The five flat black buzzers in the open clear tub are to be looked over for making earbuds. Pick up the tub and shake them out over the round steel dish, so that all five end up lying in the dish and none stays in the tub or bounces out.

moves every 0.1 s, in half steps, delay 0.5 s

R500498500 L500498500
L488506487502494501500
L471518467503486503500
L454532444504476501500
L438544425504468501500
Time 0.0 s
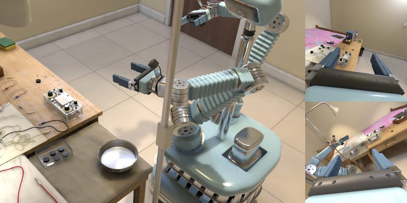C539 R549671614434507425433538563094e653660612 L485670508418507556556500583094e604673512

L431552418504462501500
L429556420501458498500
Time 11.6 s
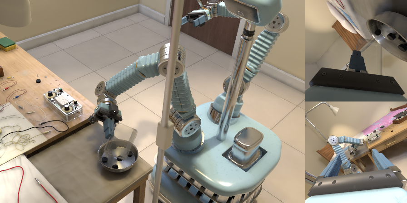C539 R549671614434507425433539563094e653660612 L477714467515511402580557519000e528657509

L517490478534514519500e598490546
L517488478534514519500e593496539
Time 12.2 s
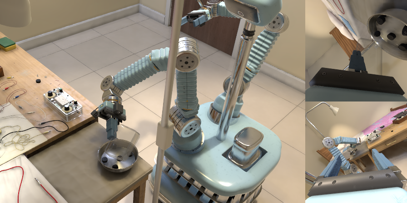C539 R549671614434507425433539563094e653660612 L479712464506528404575562523000e543653516

L515476473537500522500
L511478475536496523500
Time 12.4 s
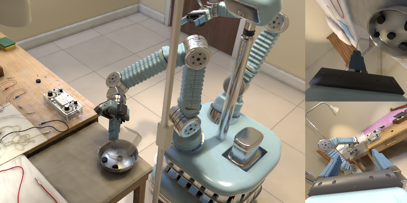C539 R549671614434507425433539563094e653660612 L481712461499539408572564527000e552653521

L501484477533490523500
L492488482530486523500
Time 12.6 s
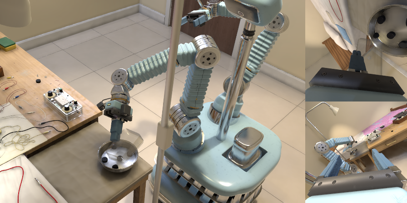C539 R549671614434507425433539563094e653660612 L482710459493550414569565532000e560653522

L484492488527482524500
L476496495526480525500
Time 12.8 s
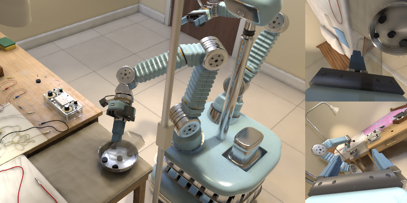C539 R549671614434507425433539563094e653660612 L483708456488560421565565539000e566654521

L469500499523478525500
L463502503520476526500e470494495
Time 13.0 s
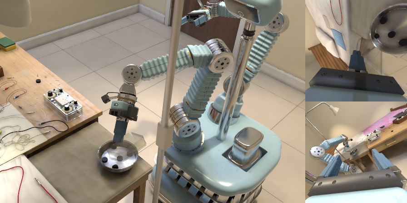C539 R549671614434507425433539563094e653660612 L485706453483569429560564548000e570655518

L458506506520474526500e464494498
L452506509519472524500
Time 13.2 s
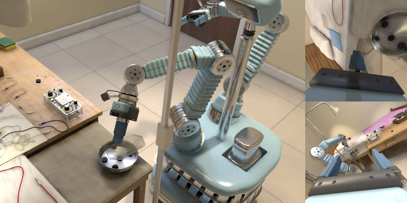C539 R549671614434507425433539563094e653660612 L484705452480574436552563558000e570655516

L448508513517472526500
L444510515515472526500
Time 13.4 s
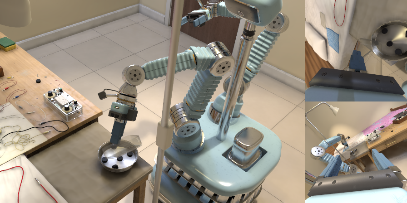C539 R549671614434507425433539563094e653660612 L481705451478578442542561567000e569655514

L442510515515472526500
L437512514516472527500
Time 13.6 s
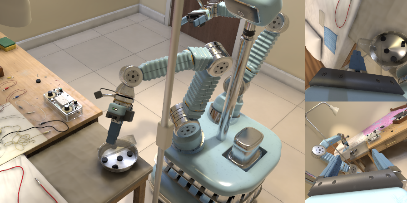C539 R549671614434507425433538563094e653660612 L478705451476581446531559574000e566655513

L434512514516472527500
L432514515515472526500
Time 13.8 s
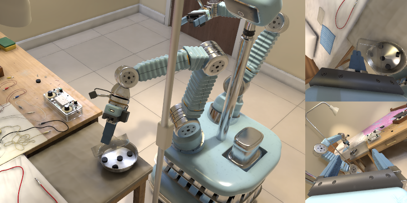C539 R549671614434507425433539563094e653660612 L473706452474582449518556581000e562654513

L432516515513474527500
L430518513515474529500
